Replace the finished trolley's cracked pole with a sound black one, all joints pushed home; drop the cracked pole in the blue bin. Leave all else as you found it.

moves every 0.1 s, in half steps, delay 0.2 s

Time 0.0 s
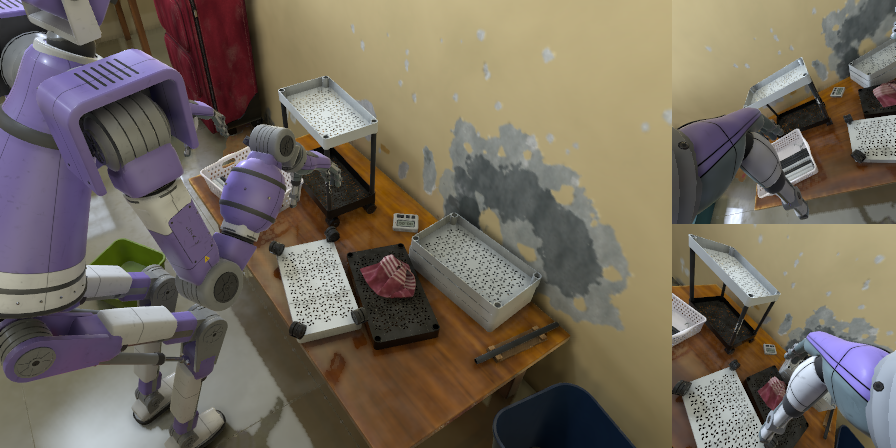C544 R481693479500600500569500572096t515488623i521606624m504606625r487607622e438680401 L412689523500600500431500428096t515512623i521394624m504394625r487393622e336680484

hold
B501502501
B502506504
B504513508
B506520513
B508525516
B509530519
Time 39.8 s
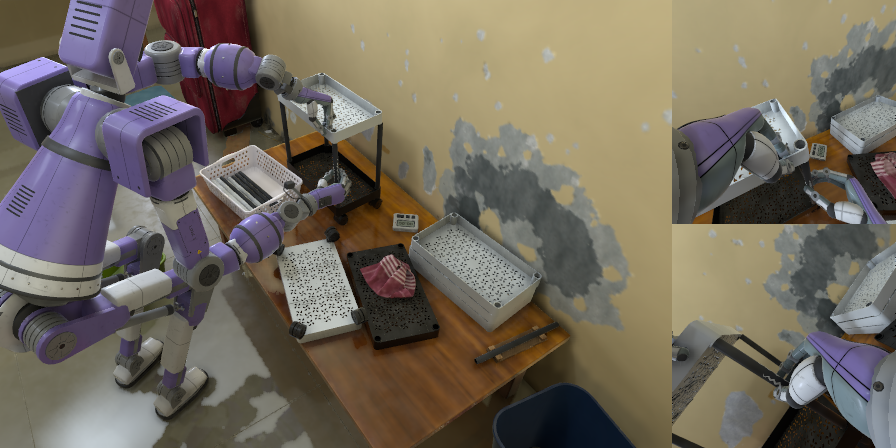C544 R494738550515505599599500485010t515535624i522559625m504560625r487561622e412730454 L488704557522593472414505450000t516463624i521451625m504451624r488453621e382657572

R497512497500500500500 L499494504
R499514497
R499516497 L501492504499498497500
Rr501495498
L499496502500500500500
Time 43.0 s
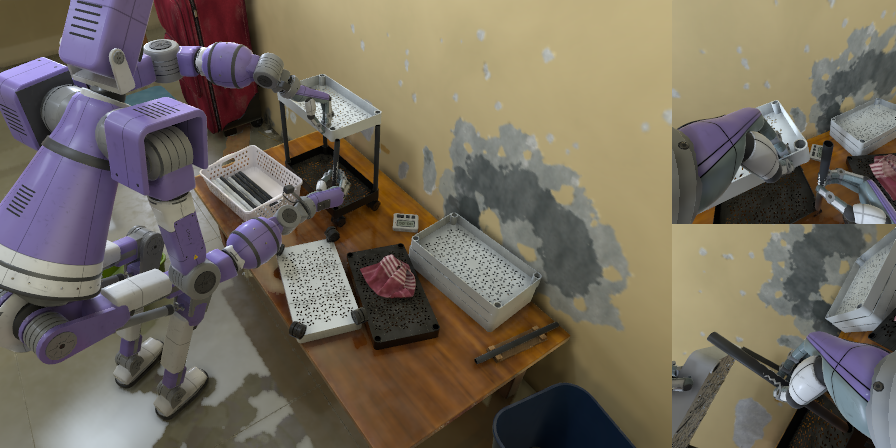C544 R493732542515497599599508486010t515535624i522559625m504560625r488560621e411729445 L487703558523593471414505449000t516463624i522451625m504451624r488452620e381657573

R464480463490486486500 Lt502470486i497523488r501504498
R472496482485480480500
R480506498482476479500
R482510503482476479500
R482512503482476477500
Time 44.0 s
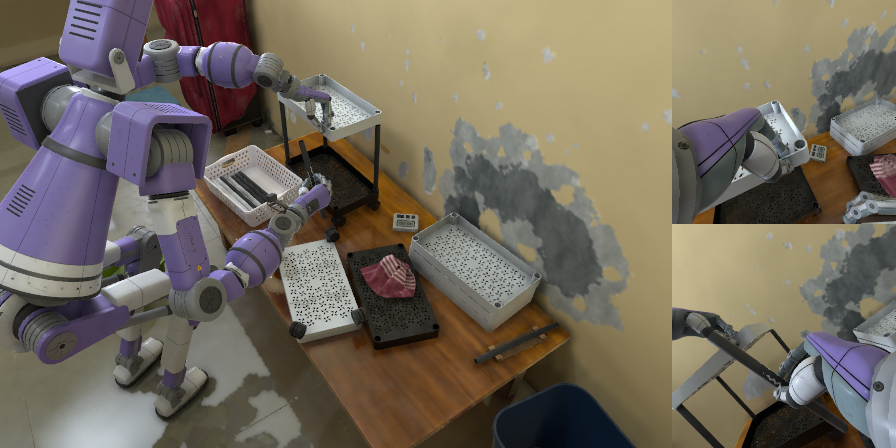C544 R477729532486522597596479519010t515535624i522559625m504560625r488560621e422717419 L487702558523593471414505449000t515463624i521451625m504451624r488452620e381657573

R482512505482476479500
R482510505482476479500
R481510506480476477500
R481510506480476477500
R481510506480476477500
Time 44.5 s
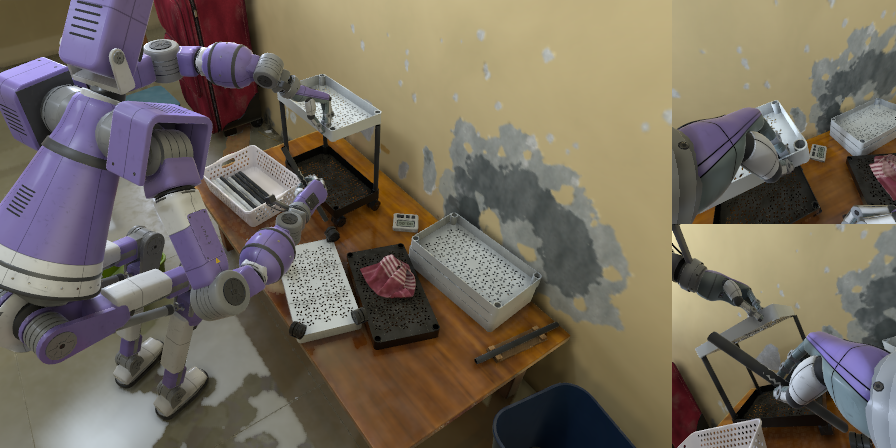C544 R472733533472543586583467544010t515535624i522559625m504560625r488560621e437708414 L487703558523593471414505449000t515463624i521451625m504451624r488452620e381657573

R479510506480476479500
R479510508480476479500
R479510508480474479500
R479510508480474477500
R479510506482476477500
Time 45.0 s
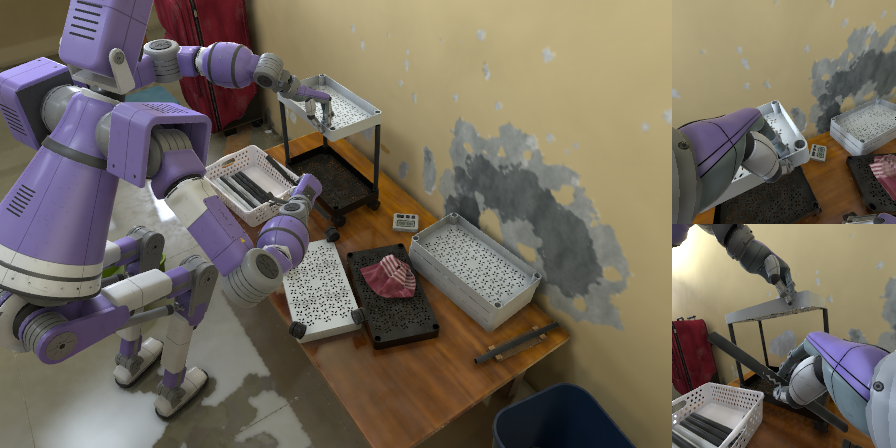C544 R466737534466564569564461567010t515535624i522559625m504560625r488560621e456694415 L487703558523593471414505449000t515463624i521451625m504451624r488452620e381657573

R482510505483478480500
R484508505483480482500
R484508505483482482500
R484510503485482482500
R482510503484482484500
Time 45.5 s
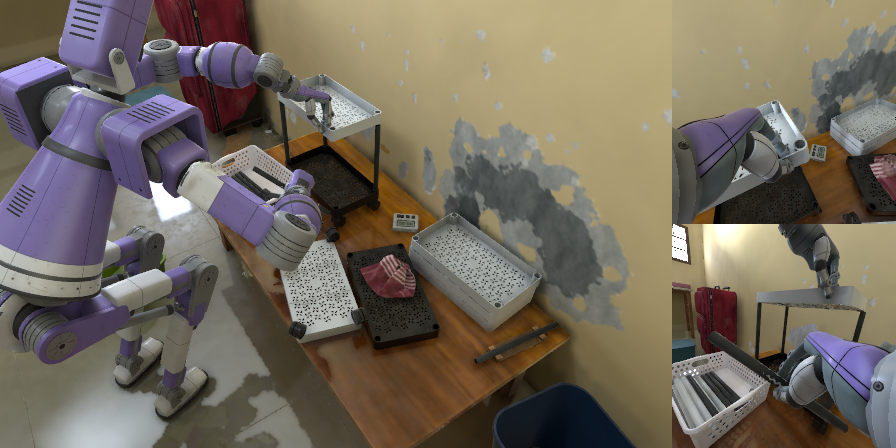C544 R461740536467580550540464584010t515535624i522559625m504560625r488560621e473677426 L487703558523593471414505449000t515463624i521451625m504451624r488452620e381657573

R482510505483480482500
R482510505483478480500e519480533
R477512505482476479500
R473514506480476479500t500526488
R476512509480476477500
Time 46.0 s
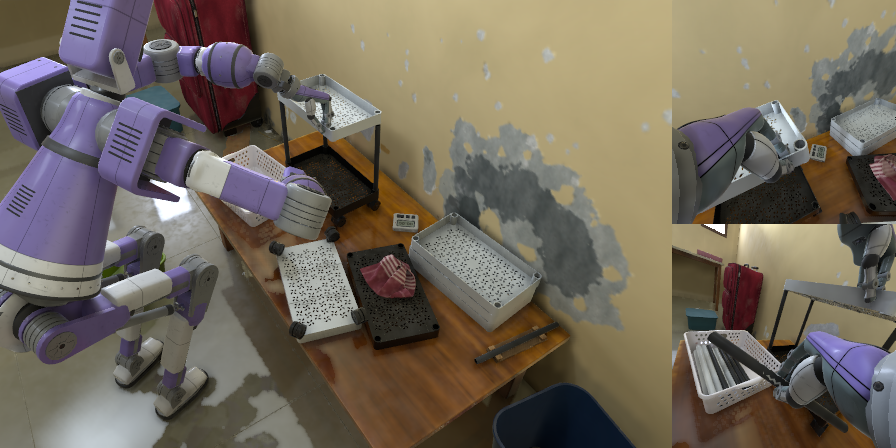C544 R457743536475591533519472594010t515535624i522559625m504560625r488560621e480669436 L487703558523593471414505449000t515463624i521451625m504451624r488452620e381657573

R475514505480474479500
R475520507480474479500t501528488i498482493m501491496
R477528507480476479500t501529487i498481492
R479550506483480480500
R484572503488484486500
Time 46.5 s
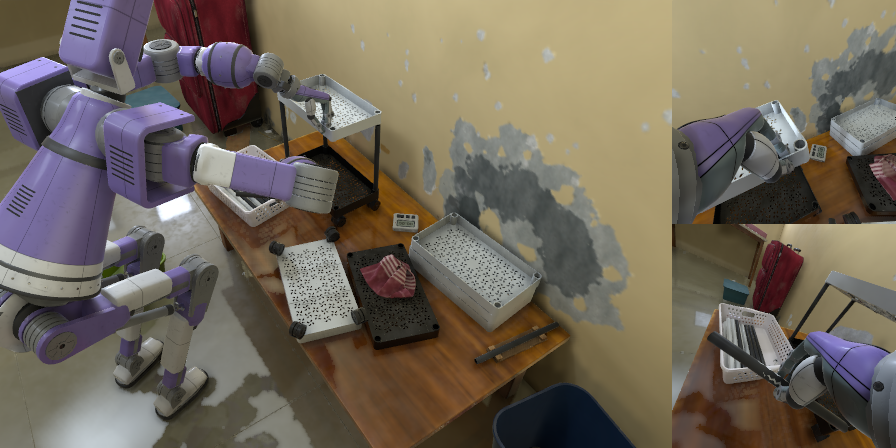C544 R451748537489599511493488599010t515535624i521559625m504560625r488560621e485665449 L487702558523593471414505449000t515463624i521451625m504451624r488452620e381657573

R489586503492490491500
R495584503
R498584499499498497500
R500582500e483550520
R500574500
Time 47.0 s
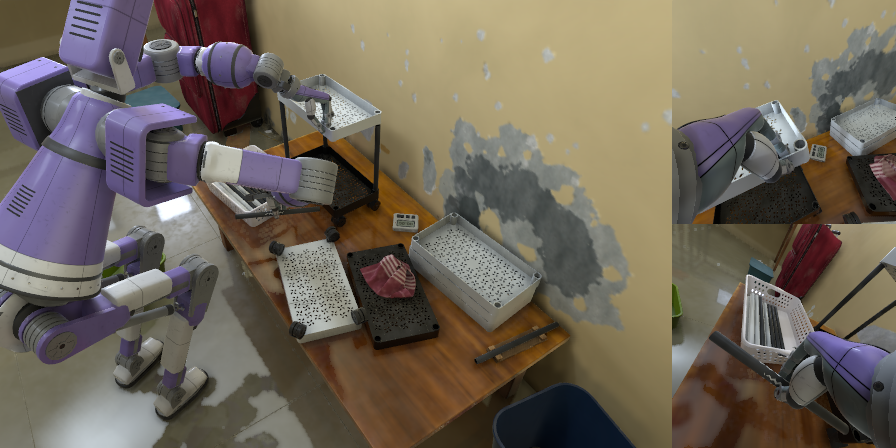C544 R447766538499600500480500598010t514535624i520559625m505560625r488560621e484674462 L487703558523593471414505449000t515463624i521451625m504451624r488452620e381657573

R500564500
R500550500
R500532500
R500518500
hold
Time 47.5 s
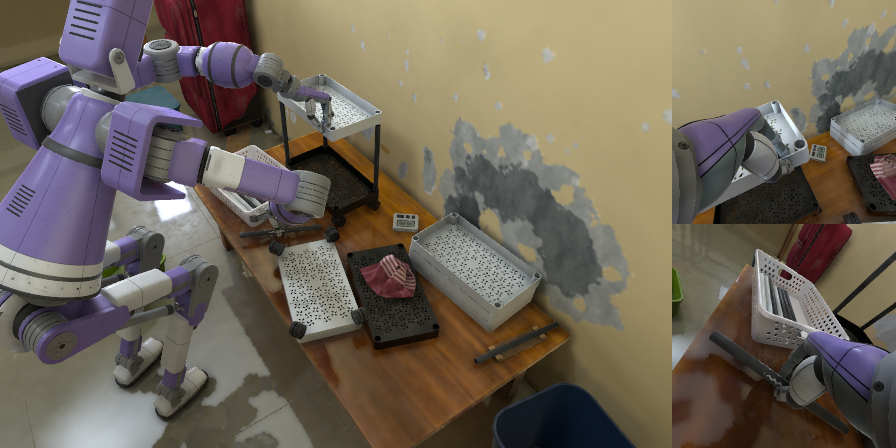C544 R448785538500600500480500598010t514535624i520559625m505560625r488560621e479686466 L487703558523593471414505449000t515463624i521451625m504451624r488452620e381657573

hold
Lt501470486i498524487
Rt502527488i500483493m500492496r500498500
Rt500513496i500492498m500496499r500499500
Rt500499500i500501500m500501500r500501500
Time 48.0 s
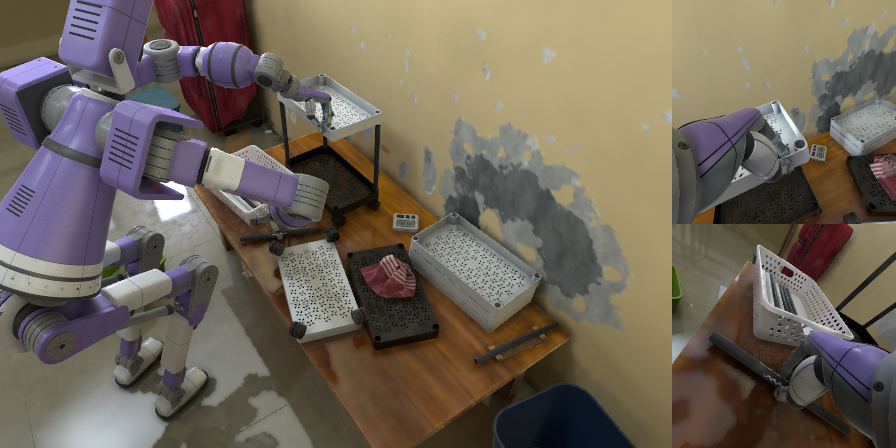C544 R447787538500600500480500598010t514535624i520559625m505560625r488560621e478688466 L487702558523593471414505449000t515463624i521451625m504451624r488452620e381657573

Rt500499500
Rt500499500i500502500m500502500r500502500
Rt500499500i500503500m500502500r500503500
Rt500497500i500505500m500504500r500504500
Rt501491500i500510500m500507500r500508500
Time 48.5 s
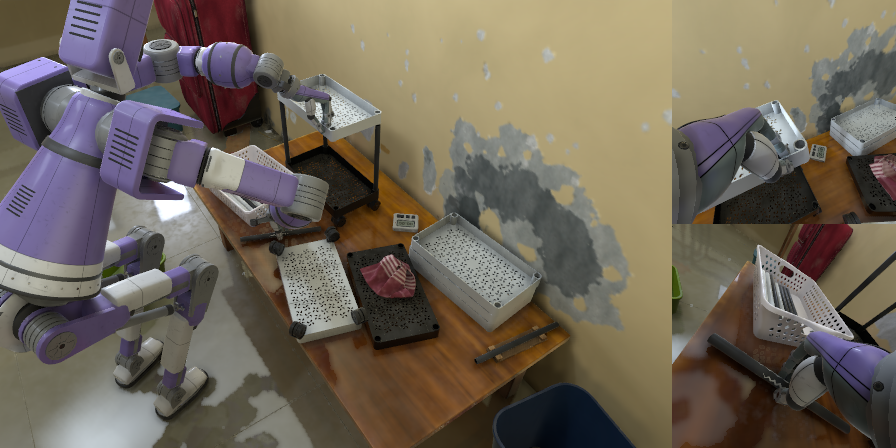C544 R447787538500600500480500598014t514532624i520560625m505561625r488561621e478688466 L487702558523593471414505449000t515463624i520451625m504451624r488452620e381657573

Rt501490500i501510500
Rt501490500i502509500m499504500
Ri502506500
Rm499501500
Rt500503500
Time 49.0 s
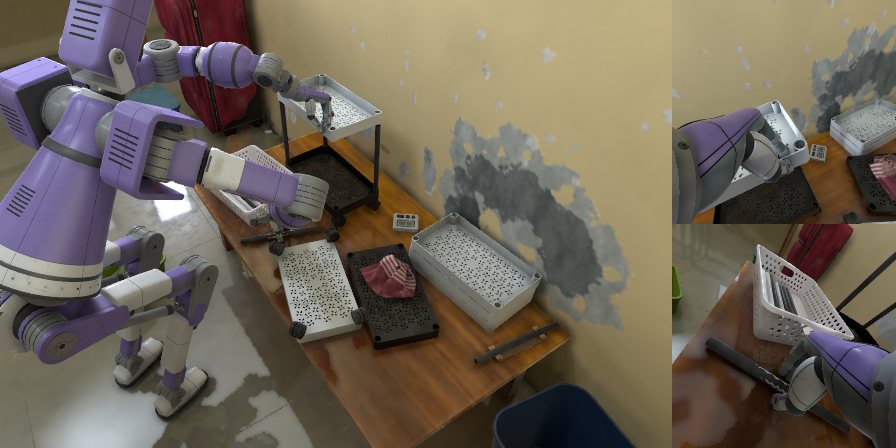C544 R447787538500600500480500598032t515523624i520571625m505568625r488569621e478688466 L487702558523593471414505449000t515463624i520451625m504451624r488452620e381657573

Rt501511499i499496500m500498500
Rt501520496i499490499m500496499
R500500500t502525493i499486497m500493498r500498500
R500484500t502522492i500486496m500492497
R500462500t501511496i500492498m500493498r500493500
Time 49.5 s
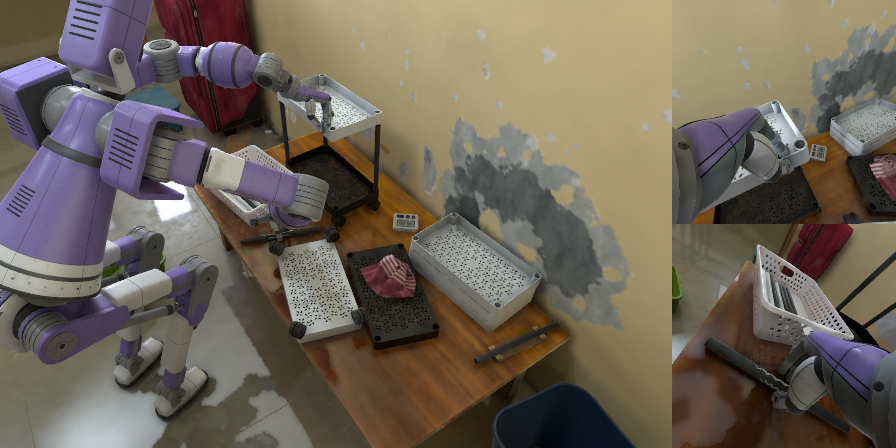C544 R448787538500600500480500598023t516531623i521570625m504567625r488570621e478688466 L487702558523593471414505449000t515463624i520451625m504451624r488452620e381657573

R500434500t500502500i500497500m500496500
R500414500t499493503i500501501m500499501
R499398504500502500500t498490503i500504501m500501501e525430489
R495396509500504500500e521430492
R486412529499514502500t499493501i500501501m500503500r500505500
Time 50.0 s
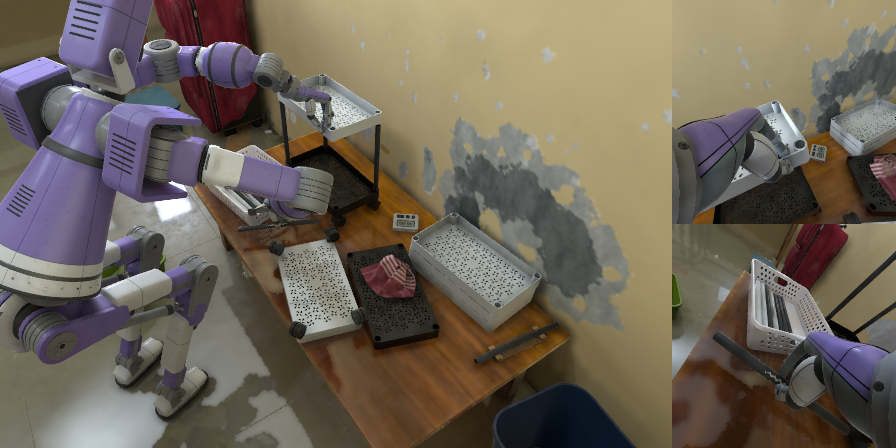C544 R448774538500600500480500598013t516537622i521565624m504564625r488563621e482679463 L487703558523593471414505449000t515463624i520451625m504451624r488452620e381657573

R477438551497526501500
R478468549497524501500i500499500
R490490524500512500500
hold
R500500500
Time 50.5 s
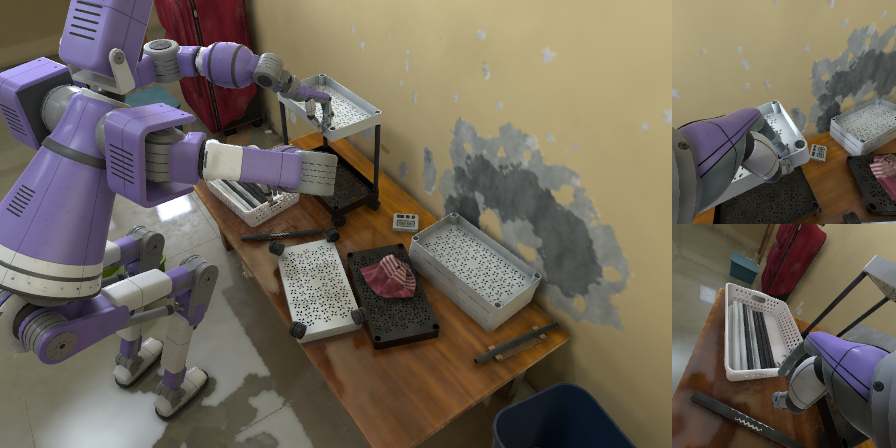C544 R444755546500600499494501600025t515527624i521567626m504567625r488567621e484671468 L487703558523593471414505449000t515463624i520451625m504451624r488452620e381657573

hold
L500500500
R496500511500506500500
R489500526500514500500
R481500544500522500500
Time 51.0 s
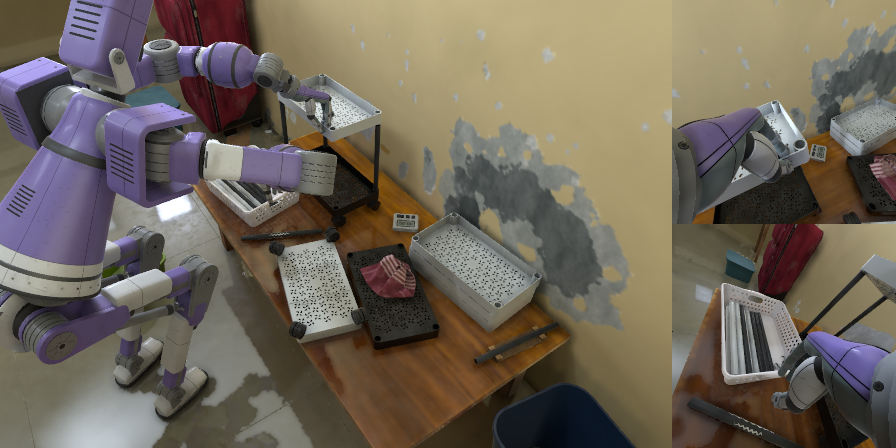C544 R444755547500600500496500600026t515527624i521567625m504567625r488568621e484672468 L487702558523593471414505449000t515463624i520451625m504451624r488452620e381657573

R474500559500530500500
R472500567500534500500
R471500569500534500500e468530578
R468500572501534498500e461526582 Lt502470486m501502499r501505498
R469500570501534498500e455526580
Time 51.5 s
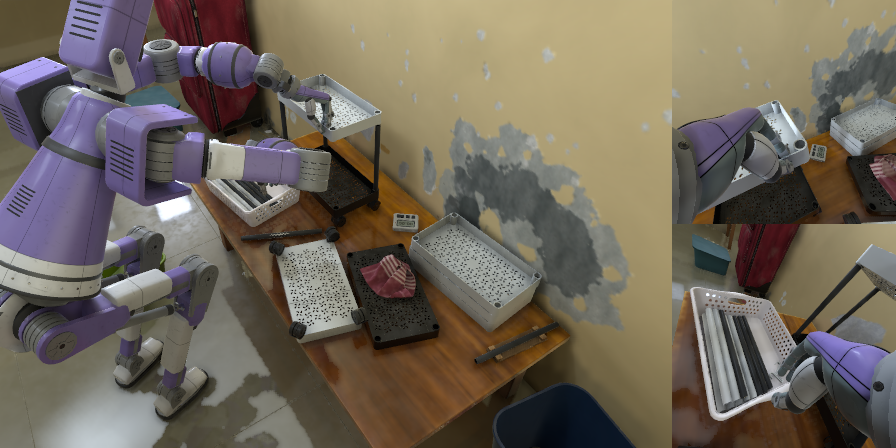C544 R439755559499600500517501598026t515526624i521567625m504567625r488568621e480679481 L487703558523593471414505449000t515463624i520451625m504451624r488452620e381657573

R468500572501536498500e447526578
R470500572500536500500e444524576
R470500572502536501500e439520573
R471502570501536498500
R471502570501534498500
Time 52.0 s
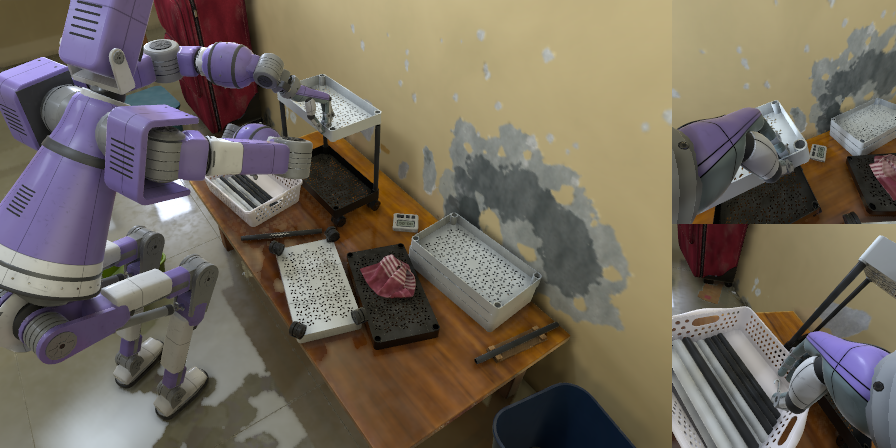C544 R431755578499600499548501588026t515526624i521567625m504567625r488568621e468685501 L487703558523593471414505449000t515463624i520451625m504451624r488453621e381657573

R471506569501532498500
R478526549501526498500
R487546527503514499500
R496554511503506499500e468520508
R501544503
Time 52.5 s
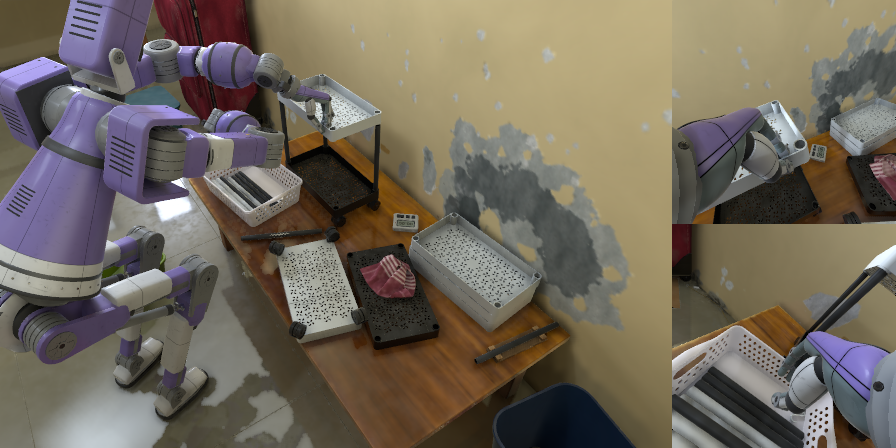C544 R423757595500600499572501570026t515526624i521567625m504567625r488568621e449690518 L487703558523593471414505449000t515463624i520451625m504451624r488453621e381657573

R500526500
hold
hold
hold
hold
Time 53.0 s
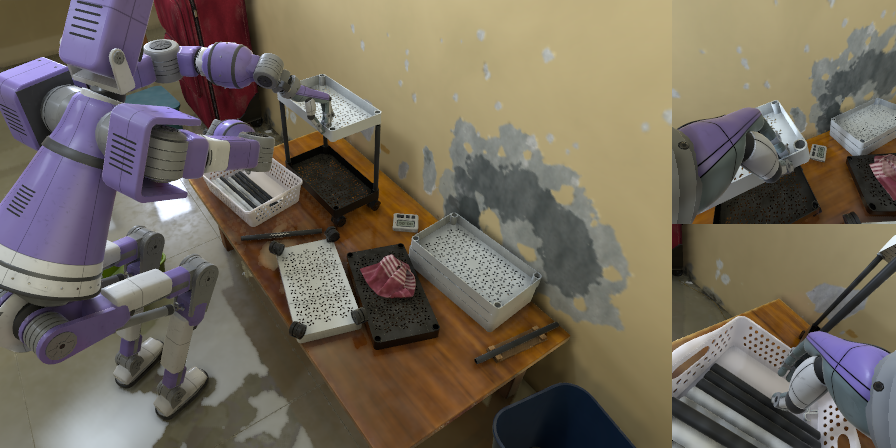C544 R423766597500600500573500568026t515526624i521567625m504567625r488568621e443694519 L487703557523593471414505449000t515463624i520451625m504451624r488453621e381657573

R501508492494500506500t500501500i500499500r500499500
R500520481489500513500
R500532468483500520500 Lt503470486r501505497
R499540464480500523500
R499550470484500518500
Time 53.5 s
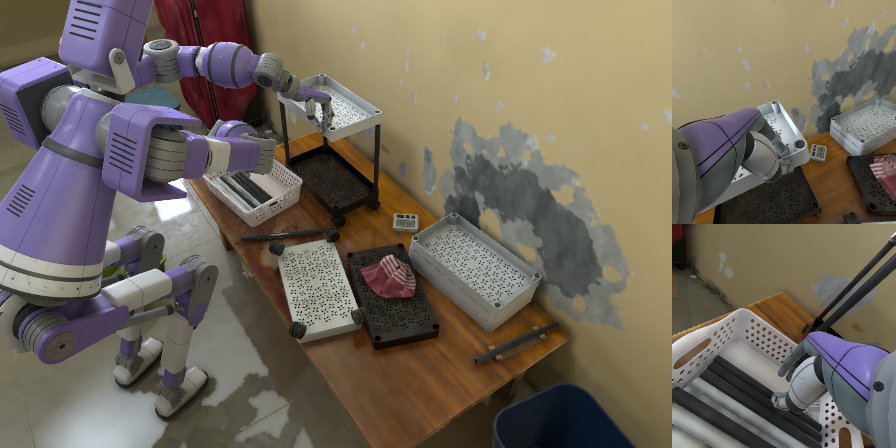C544 R423769594494600495573508568025t515527624i521567625m504567625r488567621e444694518 L487703558523593471414505449000t515463624i520451625m504451624r488453621e381657573

R499556479489500513500
R499544489
R499530496e489506503
R498516499500500500500
hold
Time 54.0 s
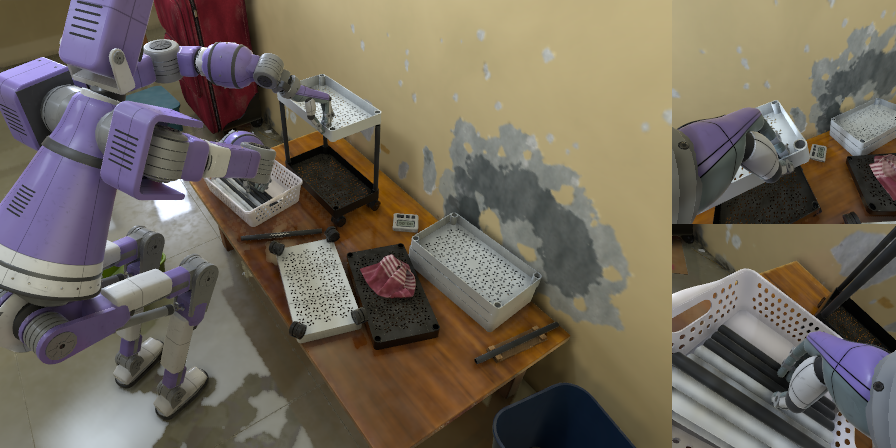C544 R422781587482597484571524566024t515527624i521566625m504567625r488567621e443699515 L487703558523593471414505449000t515463624i520451625m504451624r488453620e381657573

hold
R505504504i500502501
R513500511
R518498514m501501501
R520498517
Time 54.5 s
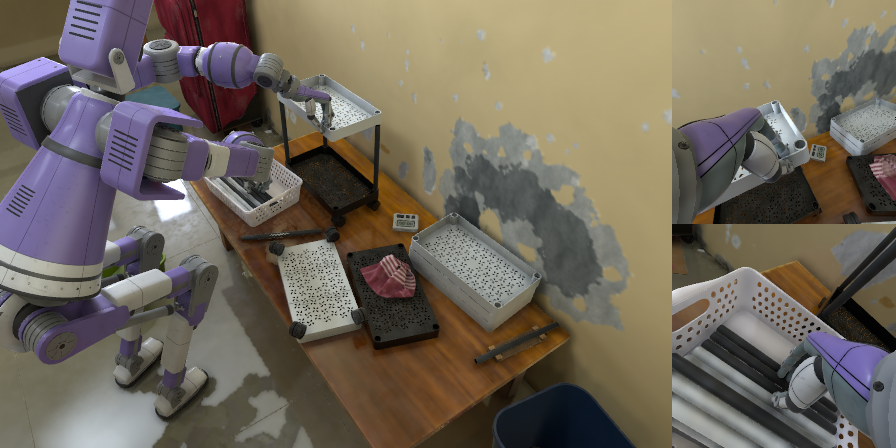C544 R423782588482597484571524566023t515527624i521566625m504566625r488567621e442699515 L487703557523593471414505449000t515463624i520451625m504451624r488453620e381657573

R518502516501500498500
R517504514503500497500m500501501
R515508511506500494500
R511510510506500494500i501504501
R508512507504500493500
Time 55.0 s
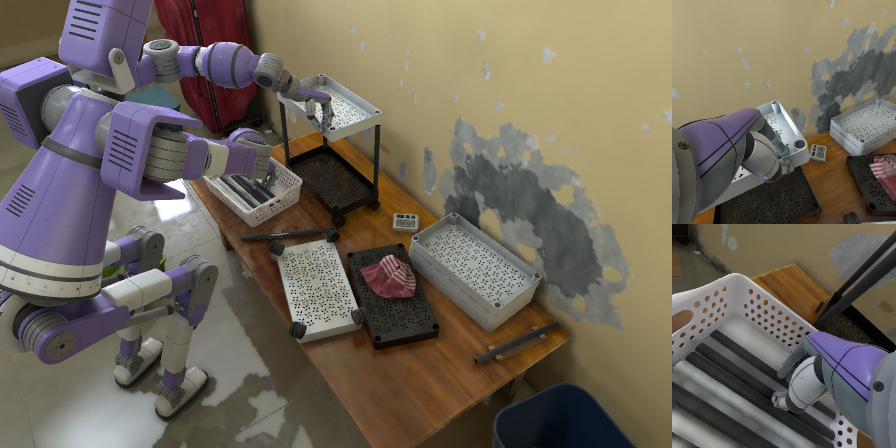C544 R428781592483598486572522566023t515527624i521565625m505566625r488567621e441698517 L487703557523593471414505449000t515463624i520451625m504451624r488453620e381657573

R508508507504500493500i500500499
R506496508507500492500
R504484506509500490500i500499500m500500499
R502476507510500489500
R498476508510500489500
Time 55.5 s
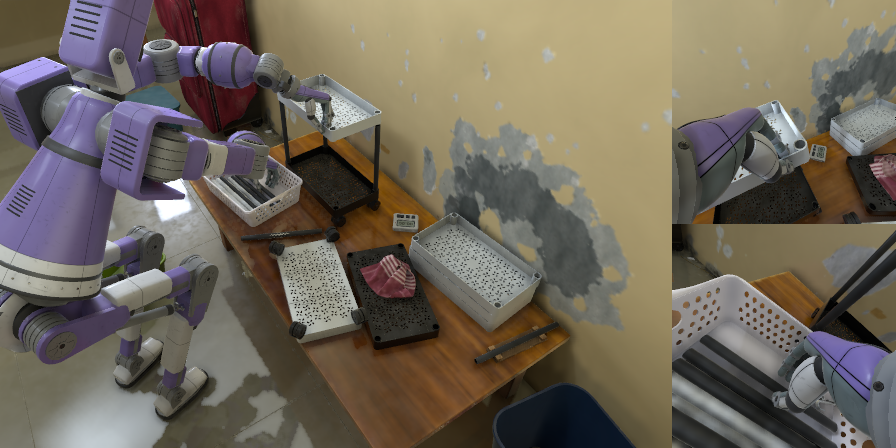C544 R430782595490599491573513567025t515527624i521567625m504567626r488567621e439698518 L487703558523593471414505449000t515463624i520451625m504451624r488453620e381657573

R493480508510500489500
R491486508509500490500
hold
hold
hold
